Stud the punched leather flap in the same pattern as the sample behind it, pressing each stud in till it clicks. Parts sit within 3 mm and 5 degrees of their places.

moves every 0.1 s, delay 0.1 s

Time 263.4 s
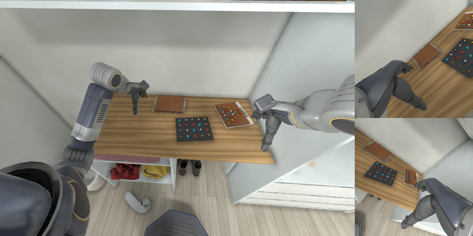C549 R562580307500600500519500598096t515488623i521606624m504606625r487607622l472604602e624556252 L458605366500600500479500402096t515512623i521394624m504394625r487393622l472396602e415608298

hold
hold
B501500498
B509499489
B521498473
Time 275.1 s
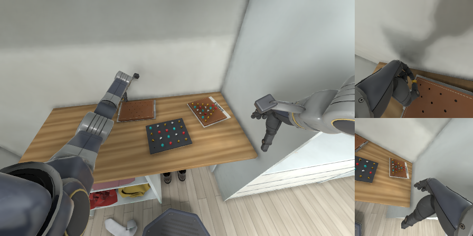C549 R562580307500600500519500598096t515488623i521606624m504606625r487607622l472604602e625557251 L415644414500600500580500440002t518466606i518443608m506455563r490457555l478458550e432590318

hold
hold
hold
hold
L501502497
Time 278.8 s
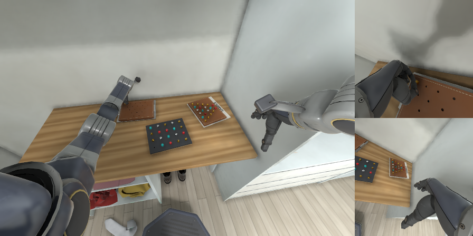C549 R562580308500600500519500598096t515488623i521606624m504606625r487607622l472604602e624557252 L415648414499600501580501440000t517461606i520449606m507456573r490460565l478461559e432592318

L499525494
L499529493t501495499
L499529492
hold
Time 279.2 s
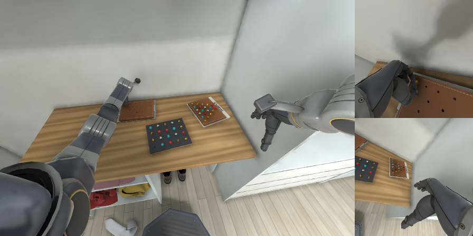C548 R562580308499600501519499598096t515488623i521606624m504606625r487607622l472604602e624557254 L415649416500600504580503440000t517462604i520449604m506456572r490460564l478461558e432593320

hold
hold
L500517495i500504502
L500506497t500498501i499499503
L501499498t500505502i498491504m500500501r500500502l501500501
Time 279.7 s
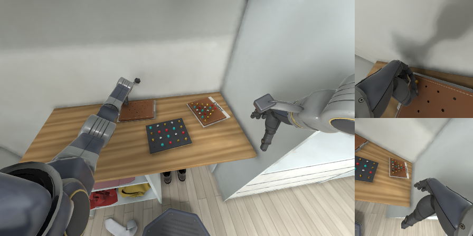C548 R562580308499600500519500598096t515488623i521606624m504606625r487607622l472604602e624557254 L415649415500600503580502440000t517462604i520449604m506456572r490460564l478461558e432593319

L501491498t500510502i498486503m500500502l500500502
L502483496500501500500t500510502i497485502l500500502
L505479492500502500500t500506500r500500501
L512479485500506500500i499497500e486511489
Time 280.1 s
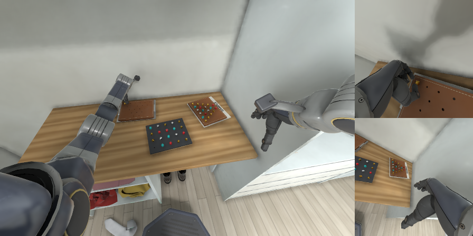C549 R562580307500600500519500598096t515488623i521606624m504606625r487607622l472604602e625556251 L416645413500600500580500440008t517470607i518437608m507456574r490460566l478461559e431593316

L518480478500509500500
L524483470500512500500i500501500
L530485465500515500500
L533488462499517500500
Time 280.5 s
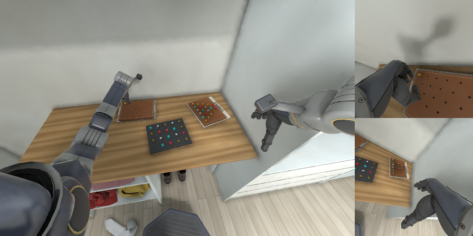C549 R562580307500600500519500598096t515488623i521606624m504606625r487607622l472604602e625557251 L425636402500600501569501428012t517472606i517434608m507456574r490460566l478461560e423605306

L533490461499517500500
L533493461499517500500e495519477
L534496461499517500500e497517478
L534498461499517500500e501517478
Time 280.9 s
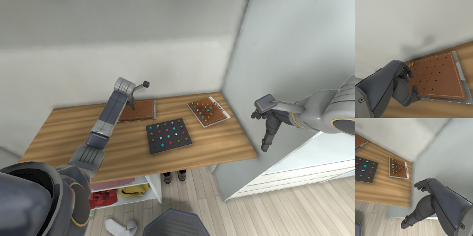C549 R562580307500600500519500598096t515488623i521606624m504606625r487607622l472604602e625557252 L439632385500600501549501413011t517472606i517434608m507456574r490460566l478461560e421614295

L534499461499517499500e503517478
L534501461499517499500e504516478
L534502461500517500500e506515478
L534504461500517500500
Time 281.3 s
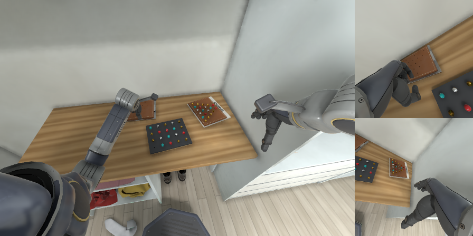C549 R562580307500600500519500598096t515488623i521606624m504606625r487607622l472604602e625557252 L452632370500600501528500404011t517472606i517434608m507456574r490460566l478461560e422620287

L533506461499517500500
L533508462499517500500
L532510463499517500500
L530513465499516500500e514513470
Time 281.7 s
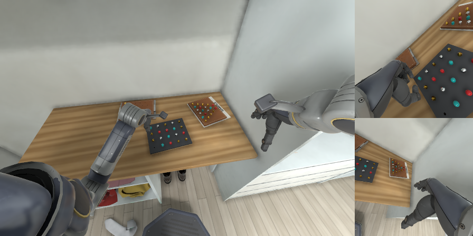C549 R562580307500600500519500598096t515488623i521606624m504606625r487607622l472604602e624557252 L469635350500600500498500400011t517472606i517434608m507456574r490460566l478461560e428628272

L527516468500514499500e518512466
L520518475500510499500
L514518482500507500500
L508516490500504500500
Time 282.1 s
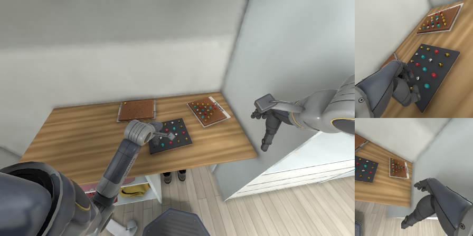C549 R562580308500600500519500598096t515488623i521606624m504606625r487607622l472604602e624557252 L479642338500600500480500402011t517472606i517434608m507456574r490460566l478461560e438633256

L503512496500502500500
L500507498
hold
L499500499
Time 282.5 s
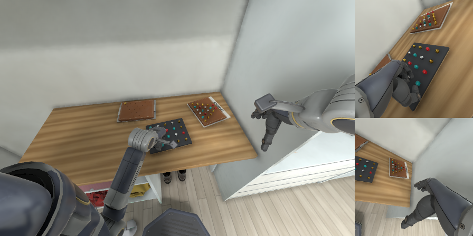C549 R562580308500600500519500598096t515488623i521606624m504606625r487607622l472604602e624557252 L481646336500600500477500403011t517472606i517434608m507456574r490460566l478461560e445634250

hold
hold
L499508500
L499515500t500496500i500504500
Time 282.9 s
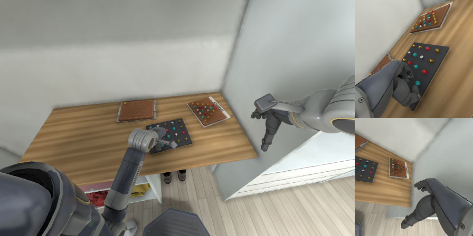C549 R562580308500600500519500598096t515488623i521606624m504606625r487607622l472604602e624557252 L481647336500600500477500403011t517472606i517434608m507456574r490460566l478461560e445634250

L500514499t500495500i500505500
L500509499i500505500
Li500505500
Lt500499500i500505500
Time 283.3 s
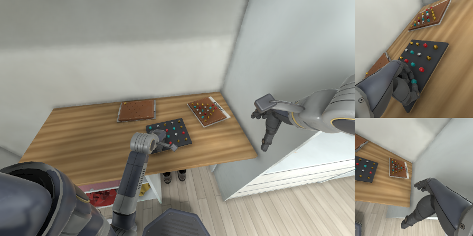C549 R562580308500600500519500598096t515488623i521606624m504606625r487607622l472604602e624557252 L481652336500600500477500403004t517467606i518440607m507456574r490460566l478461560e455634244

Lt500498500
Lt500500499i500501499
L499497499t501496497i501504497m500500498r500500498l501500498
L499491500t502492495i502508495m500500497r500500497
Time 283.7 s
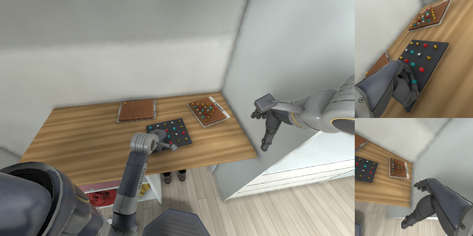C549 R562580308500600500519500598096t515488623i521606624m504606625r487607622l472604602e624557252 L481651336500600500477500403003t517467606i518442607m507456573r490460566l478461559e454634244

L497485502500499500500t501491496m500500497l501499497
L493482505500497500500t501491496i502510496m500500497r500500497e446497536
L487479513500493499500m500500497r500500497l501500498
L481478523499490499500t501490496m500500497r500500497l500500498
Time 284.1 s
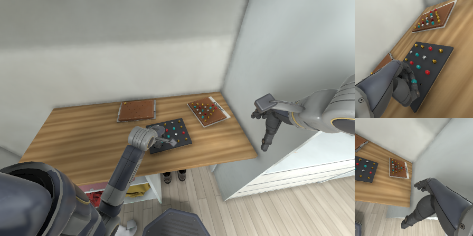C549 R562580308500600500519500598096t515488623i521606624m504606625r487607622l472604602e624557252 L478644340500600500482500402001t518466606i520443608m507456569r490460562l479460556e434632259

L475479532499486500500i500510494m500500497r500500497l500500498
L471482538500483500500
L469485540501482500500m500500497r500499497l500499498
L467488541501482500500e487481533
